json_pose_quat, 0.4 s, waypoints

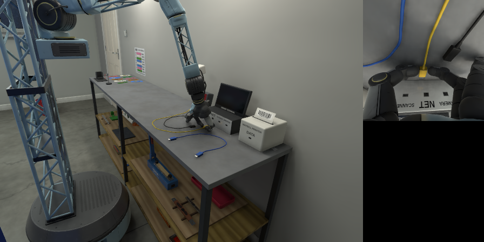R 704 -349 6, 35 12 -93, -15 99 7, 19, tips 0 -22 157, 30 122 160, 0 20 160, -30 122 160. Camera 109 -1228 480, 42 82 -38, 90 -44 2
{"arm": {"position": [0.704, -0.349, 0.006], "rotation": [0.181, -0.067, 0.980, 0.050], "gripper": 0.019, "thumb": [0.000, -0.022, 0.157], "index": [0.030, 0.122, 0.160], "middle": [0.000, 0.020, 0.160], "ring": [-0.030, 0.122, 0.160]}}

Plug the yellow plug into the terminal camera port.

{"arm": {"position": [0.703, -0.347, 0.005], "rotation": [0.181, -0.071, 0.979, 0.054], "gripper": 0.000, "thumb": [0.000, -0.018, 0.155], "index": [0.030, 0.123, 0.158], "middle": [0.000, 0.009, 0.155], "ring": [-0.030, 0.123, 0.158]}}
